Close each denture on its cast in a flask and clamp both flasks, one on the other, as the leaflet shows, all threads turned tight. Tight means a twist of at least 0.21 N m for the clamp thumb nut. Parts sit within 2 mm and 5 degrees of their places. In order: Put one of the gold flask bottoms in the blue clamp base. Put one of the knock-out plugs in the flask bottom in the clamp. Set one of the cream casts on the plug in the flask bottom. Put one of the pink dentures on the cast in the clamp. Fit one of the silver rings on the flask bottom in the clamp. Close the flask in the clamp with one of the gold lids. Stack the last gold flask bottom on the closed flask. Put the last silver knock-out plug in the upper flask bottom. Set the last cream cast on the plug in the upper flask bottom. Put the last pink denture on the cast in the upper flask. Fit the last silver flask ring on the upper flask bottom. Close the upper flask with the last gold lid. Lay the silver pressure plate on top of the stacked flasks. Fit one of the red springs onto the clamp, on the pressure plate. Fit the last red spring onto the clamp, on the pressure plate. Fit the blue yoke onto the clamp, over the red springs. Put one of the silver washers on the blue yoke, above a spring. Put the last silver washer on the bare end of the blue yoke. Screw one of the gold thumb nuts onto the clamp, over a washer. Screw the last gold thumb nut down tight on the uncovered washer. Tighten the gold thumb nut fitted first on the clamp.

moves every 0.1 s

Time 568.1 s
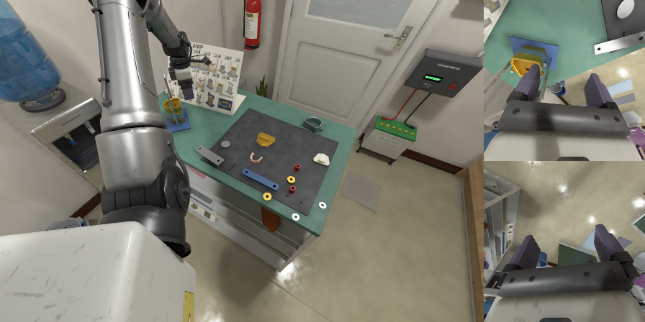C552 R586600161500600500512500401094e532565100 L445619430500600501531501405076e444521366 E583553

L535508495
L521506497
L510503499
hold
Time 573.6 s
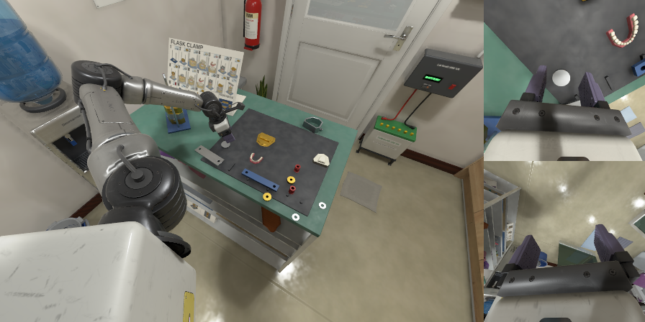C552 R586600161500600500512500401094e532565100 L484655405534594508523500403056e406573367 E583553

hold
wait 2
L499506500
L499512500
L499519499
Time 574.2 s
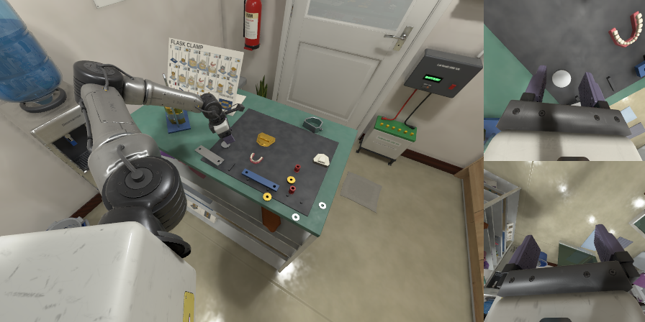C552 R586600161500600500512500401094e532565100 L484658405534594508523500403056e407573367 E583553

L499522499e506507504
Re500502500 L499520500e505507504
L499514500e505504503
L500507500e503500502
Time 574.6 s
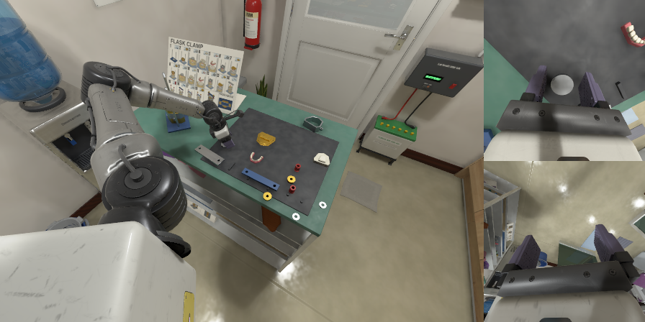C552 R586599161500600500512500401094e532565100 L484665405534594508523500403056e409575369 E583553

Le500500500
hold
L499500500500499500460
L500500500500499500460
